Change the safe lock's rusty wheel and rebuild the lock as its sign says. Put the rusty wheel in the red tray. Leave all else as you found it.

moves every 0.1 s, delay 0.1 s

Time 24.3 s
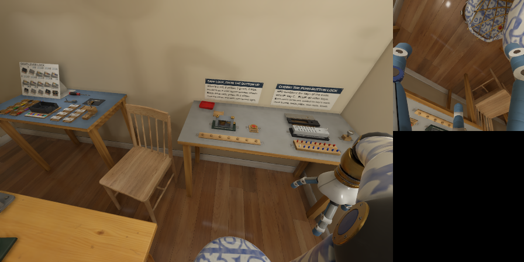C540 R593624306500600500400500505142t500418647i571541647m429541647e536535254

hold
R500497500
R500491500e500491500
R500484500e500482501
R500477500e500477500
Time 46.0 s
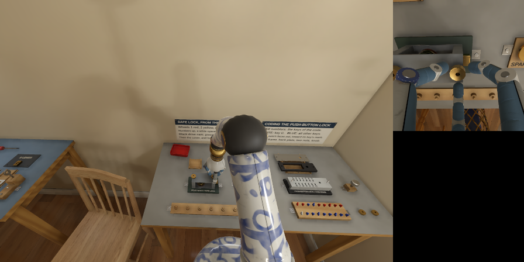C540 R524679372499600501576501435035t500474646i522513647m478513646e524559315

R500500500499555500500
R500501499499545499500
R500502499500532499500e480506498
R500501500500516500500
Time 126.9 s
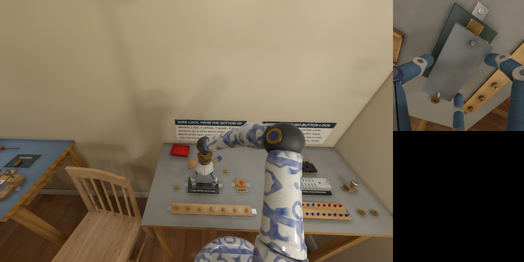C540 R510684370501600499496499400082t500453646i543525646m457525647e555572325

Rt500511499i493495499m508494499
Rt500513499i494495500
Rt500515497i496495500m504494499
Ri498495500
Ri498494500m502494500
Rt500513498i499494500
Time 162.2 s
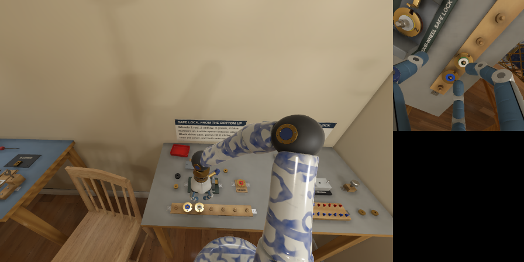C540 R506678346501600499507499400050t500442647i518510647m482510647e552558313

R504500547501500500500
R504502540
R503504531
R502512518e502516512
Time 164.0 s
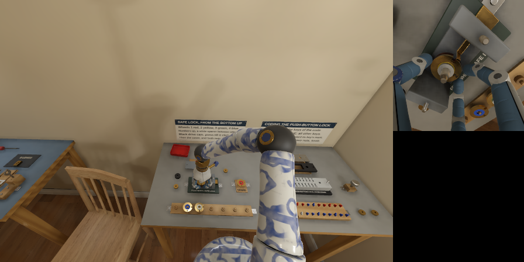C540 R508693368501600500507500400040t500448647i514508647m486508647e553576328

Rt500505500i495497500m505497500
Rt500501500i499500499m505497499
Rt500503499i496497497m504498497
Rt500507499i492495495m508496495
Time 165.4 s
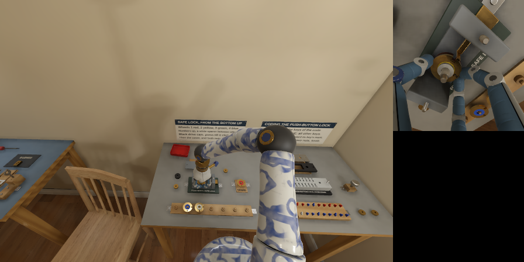C540 R508693368501600500507500400029t500451646i507506645m492505646e553576328

R501477500
R501471499
R501471497i497492497m505493496
R503479491
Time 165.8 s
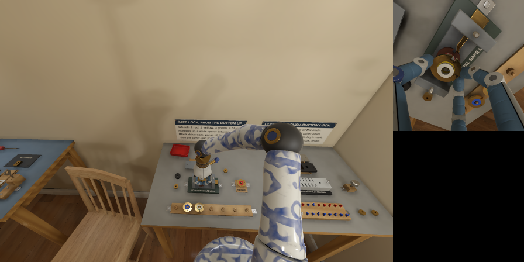C540 R508685368501600500507500400029t500450646i508505645m492505646e555571324

R505488484
R509495474m504493497
R512498464
R516499456
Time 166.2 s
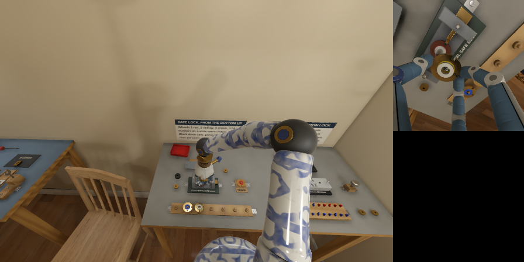C540 R510678361501600501507500400030t500450647i509505646m492505645e557564318

R517500453
R516500455
R513500462m503493497
R509500473
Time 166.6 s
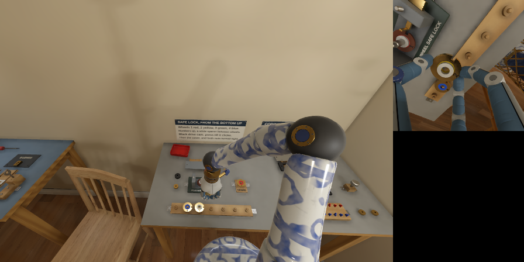C540 R517677342501600501507501400030t500450647i508505646m492505646e558554307

R505500484
R502500493
R501500498
hold
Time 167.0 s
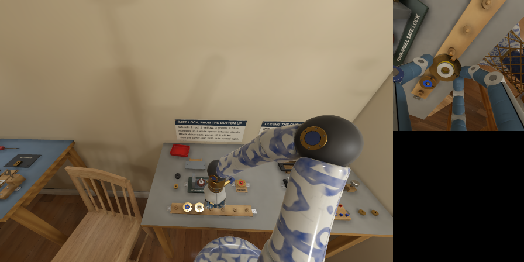C540 R519678334501600501507500400030t500450647i508505646m492504646e558551302

hold
R500504500
R499509499
R499518499
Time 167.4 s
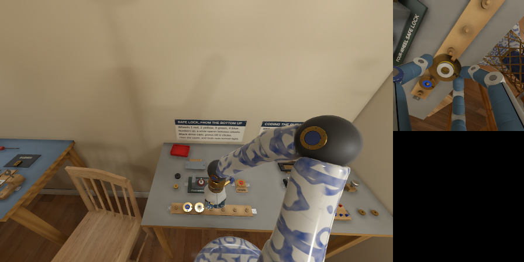C540 R519678334501600500507500400030t500450647i509505646m492504646e558551303

R499526499
R499530499e492518525
R499529500
R500522500500500499500
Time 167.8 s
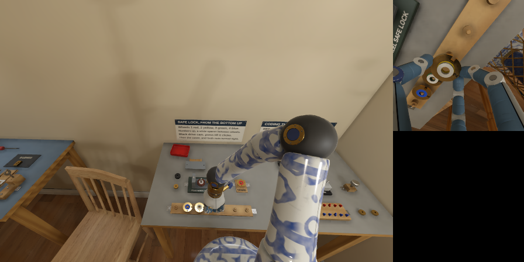C540 R519689333501600500507500400030t500450647i509505646m492504646e555557311

R500514499
R500509499500500500500
R500506500
R500504500
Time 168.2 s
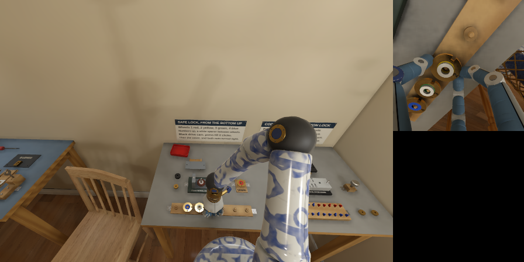C540 R519696333502600500507499400030t500450647i509505646m492504646e553562317

R500501500
hold
hold
Rt500492500i503501500m497501500
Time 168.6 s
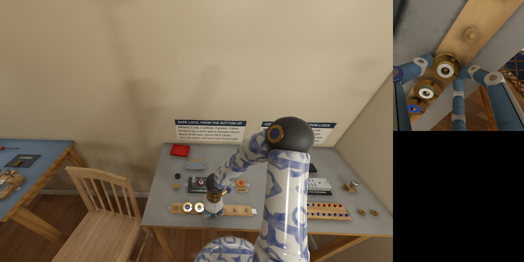C540 R519697333502600500507500400030t500450646i508505646m492504646e552562318

hold
Rt500491500
Rt500493500i502502500m498502500
Rt500498500i502502500m498502500
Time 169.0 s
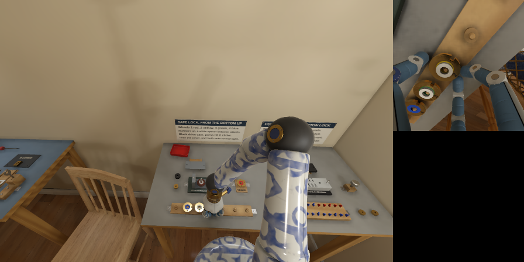C540 R519697333502600500507500400039t500441647i511506646m490505646e552562318

Rt500501500i502502500m498502500
Rt500503500i503502500m497502500
Ri504502500m497502500
Ri504502501m497502501
Ri504502501m496502501
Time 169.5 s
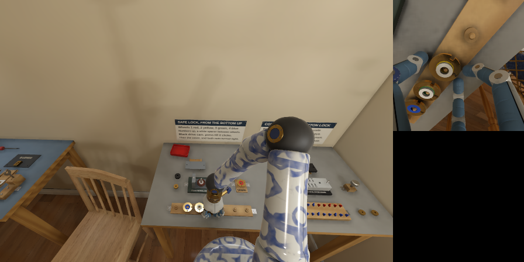C540 R519697333502600500507499400043t500441647i513508645m487507646e552562318

Rm496502501
hold
R500499500
R500493500
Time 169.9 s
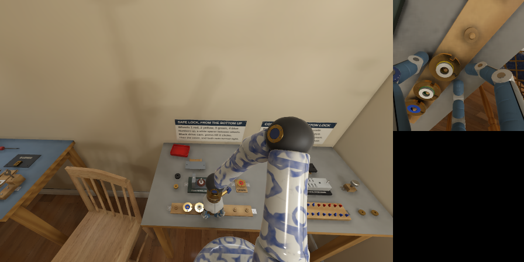C540 R519697333502600500507499400049t500442647i517510646m483510647e552562318

R500486500
R500476500
R500468502
R499468507
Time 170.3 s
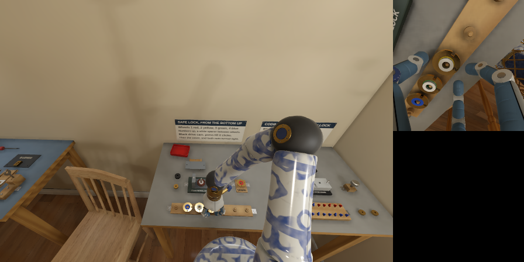C540 R519691333502600500507500400050t500442647i518510646m482510647e554559314

R496474513500500500500
R494480519
R492486524
R490492531
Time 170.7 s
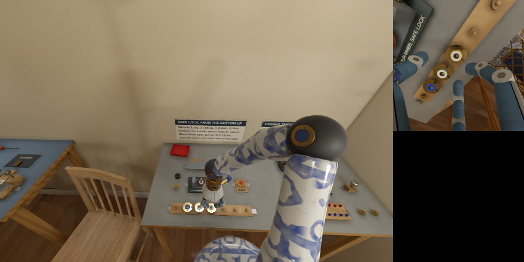C540 R517680338502600500507500400050t500442647i518510646m482510647e558554307

R487497538
R485499545
R485500547
R487502540
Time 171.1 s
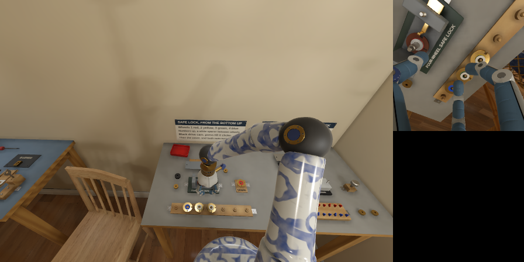C540 R512678354502600499507499400050t500442647i518510646m482510647e557561315

R490506530
R494514517
R498524508
R499531502
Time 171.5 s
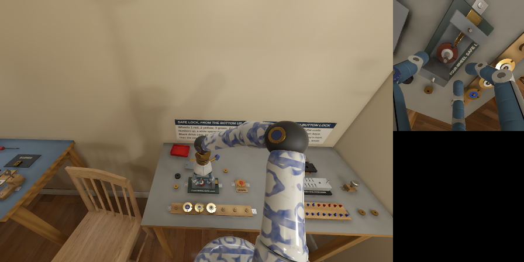C540 R508680367502600499507499400050t500442647i518510646m482510647e555570323

R500532500501501501500
R500525500
R501515500501500500500
R500506499
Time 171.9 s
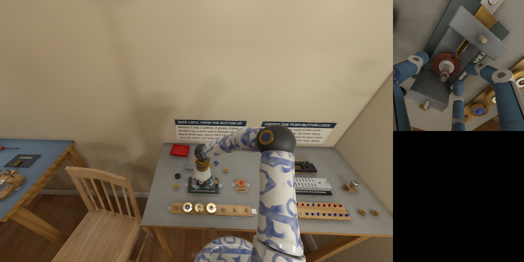C540 R508693368501600500506500400050t500442647i518510646m482510647e553576328

hold
R500500500
hold
Rt500505500i498499500m503499500
Rt500507500i496498500m504498500
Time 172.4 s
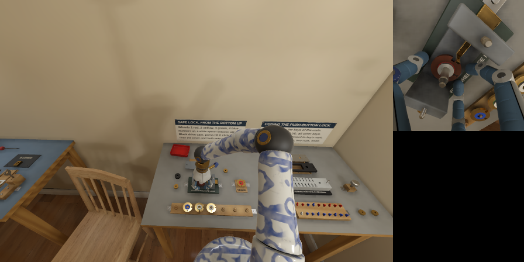C540 R508695368502600500506500400050t500442647i518510646m482510647e552577329

Rm504498500
Rt500505500i496498500m504497500
Rt500505500i496498500m504497500
Rt500505500i496498500m504498500
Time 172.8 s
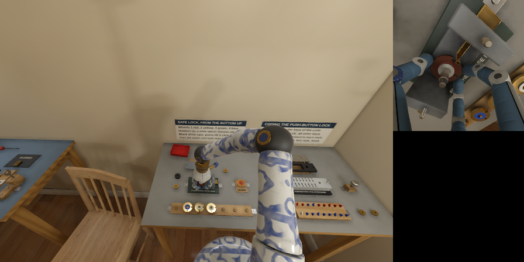C540 R508695368502600500506500400040t500449647i514508647m486508647e552577329

Rt500500499i496497500m505498500
Rt500501500i499499500m501500500
Rt500505499i496497497m504497497
Rt500510500i492495495m508495495
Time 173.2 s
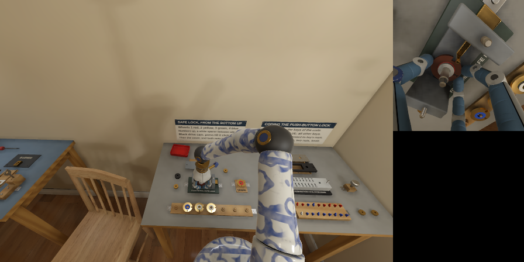C540 R508695368502600500506500400035t500450646i511507647m489506647e552577329

Rt500512499i490494494m510494494
Rt500511499
Ri494494496m507494496
Rm506493496
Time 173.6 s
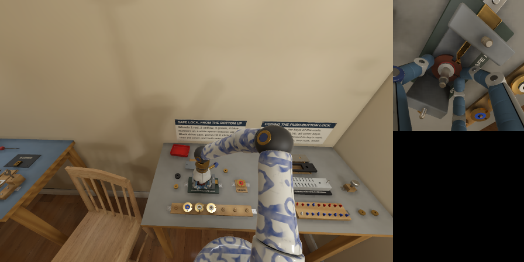C540 R508695368502600500506500400030t500451647i507507645m492506645e552577329

Ri496493497
R500499500
R500497500
R501493500t500510499i496493496m505493496
R501485500
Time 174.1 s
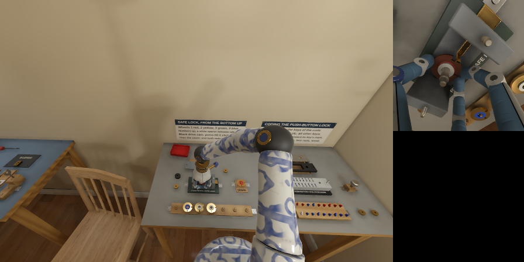C540 R508694368502600500506500400030t500451647i508506645m492506645e552577329

R500477500
R501470500
R501468499i497493497m504493496
R504474495
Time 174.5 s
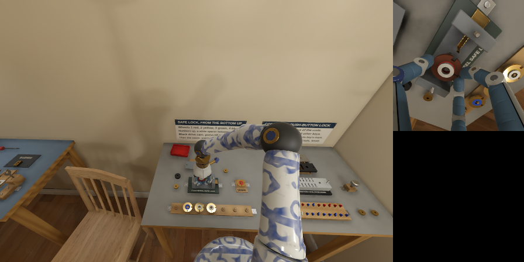C540 R508684368502600501506500400030t500451647i508506645m492505645e553572325

R507483490
R513492482
R519497475i498493497m503493497e515487483
R526499467
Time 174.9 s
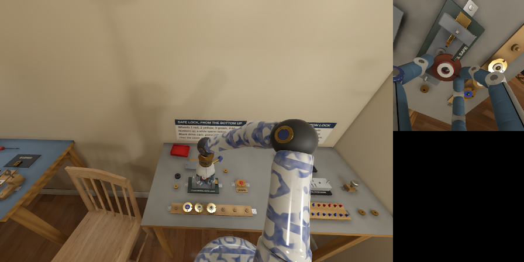C540 R512678362502600501506501400030t500450647i508505645m492505645e556565319

R530500462
R531500459
R532500459
R528500463
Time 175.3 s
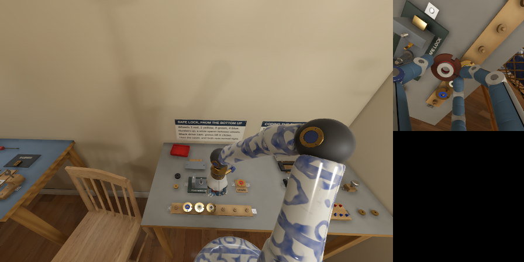C540 R524677346501600501506501400030t500450647i509505645m492505645e563557308

R523500470t500511498i498493498m502493498
R516500479
R510500487
R505500494
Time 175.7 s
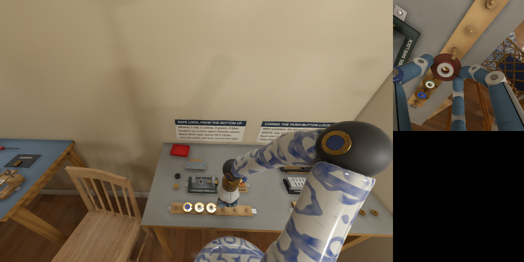C540 R533677334501600501506501400031t500450646i509505645m491504645e565550298

hold
hold
hold
R499504500
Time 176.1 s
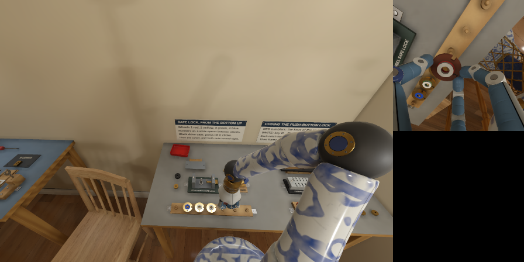C540 R534677333501600500506500400031t500450646i509505645m491504645e566550296

R499509499
R499518499
R499526498
R499529499
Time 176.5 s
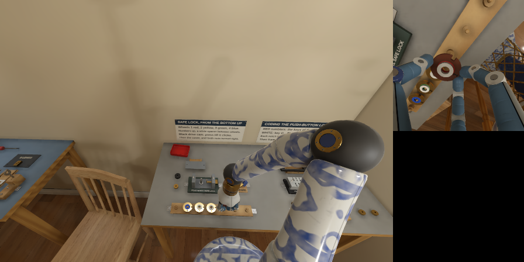C540 R533683333501600500506500400031t500450646i509505645m491504645e565552300

R499529499500500499500
R500522500
R500514500
R500509500500500500500
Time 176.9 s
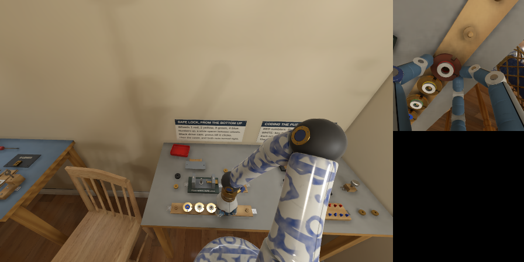C540 R533694332502600500506500400031t500450646i509505645m491504645e562558310

R500506500
R500503500
hold
hold
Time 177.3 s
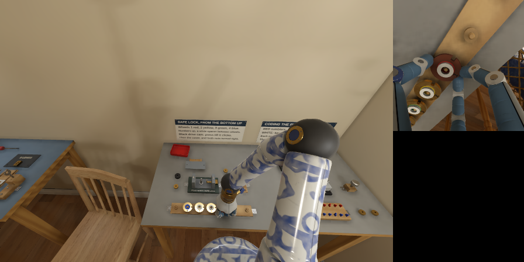C540 R533696332502600500506499400031t500450646i509505645m491504645e561560313

Rt500491500i502502500m498502500
hold
Rt500491500
R500501500t500494500i503501500m497502500
Rt500499500i503501500
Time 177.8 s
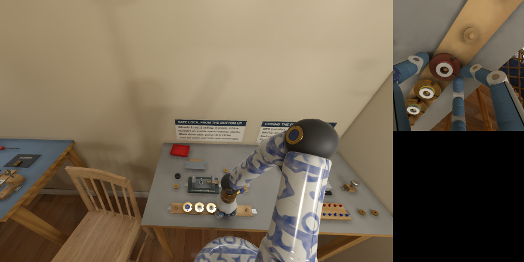C540 R533696332502600500506500400039t500442646i511506645m490506645e561560313

Rt500502500i503502500m497502500
Ri504503501m497502501
Ri504503501m496502501
Ri504502501m496502501
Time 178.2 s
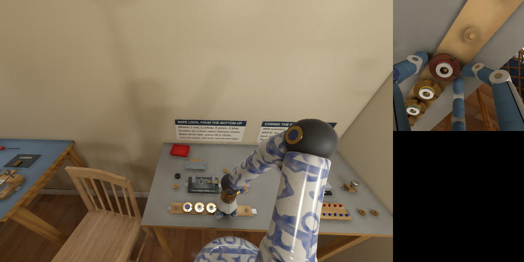C540 R533697332502600500506499400043t500441646i514508645m487507645e561561313

Rm496502501
hold
hold
R500494500m499501500
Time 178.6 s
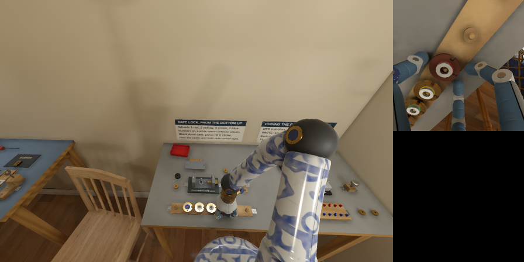C540 R533697332502600500506499400049t500442646i518510646m483510647e561560313

R500489501
R500486505
R500486510
R500490512500500501500
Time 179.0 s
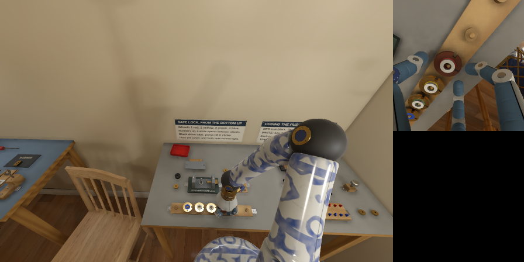C540 R533692334502600500506500400050t500442646i518510646m482510647e562558311

R500495512
hold
R500500503
hold
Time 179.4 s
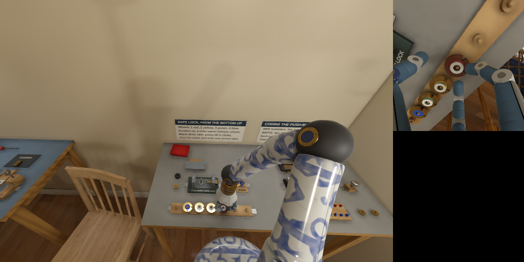C540 R533690338501600499506499400050t500442646i518510646m482510647e565559309

hold
hold
Rt500496501i508505503m493504503
Rt500488502i525515506m476514506
Rt500482501i536521504m461523503
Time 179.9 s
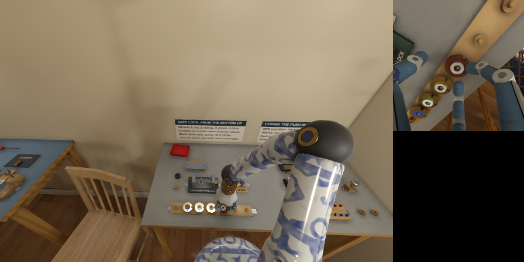C540 R533690338501600500506500400057t500440647i522512648m478512648e565559310

Rt500483500i540523500m462522500
Ri532519495m470517495
Rt500495499i520512494m481511494
Rt500496499m490506496
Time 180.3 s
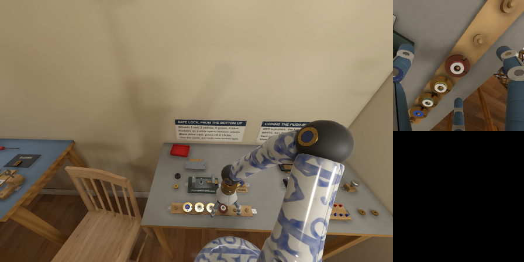C540 R533690338501600500506500400136t500420647i565538649m436537650e565559309

Ri504502498m495503498
Rt500497499
Rt500509500i497498500m503498500
Rt500514500i491495500m509495500
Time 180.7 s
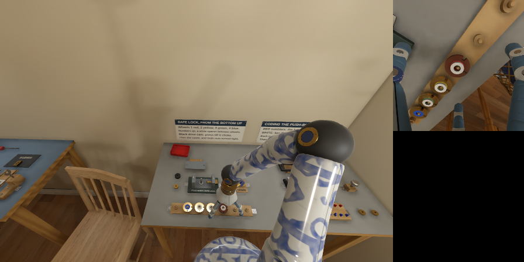C540 R533690338501600500506500400142t500417646i571541646m429541647e565559309

Ri490494500m510494500
Rt500509500i490494500m509495500
Rt500506500i490494500m509495500
Rt500505500i490494500m509495500
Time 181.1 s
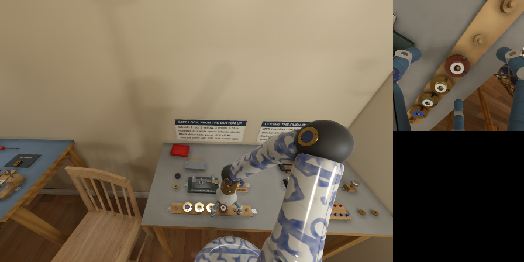C540 R533690338501600500506500400122t500431647i560535647m440535647e565559309

Rt500505500i490494500m509495500
Rt500506500i490494500m509495500
Rt500507500i490494500m509494500
Rt500508500i490494500m509494500
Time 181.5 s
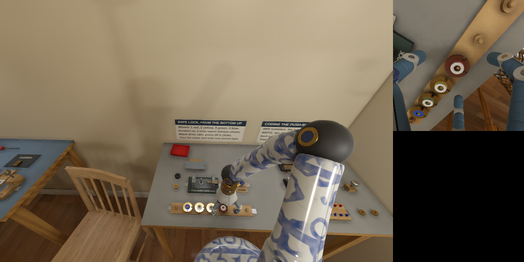C540 R533690338501600500506500400097t500440647i547527647m452528647e565559309

Rt500508500i490494496m510494499
Rt500508500i490494492m510494494
Rt500508500i490494488m511494490
Rt500509498i490494489m511494487
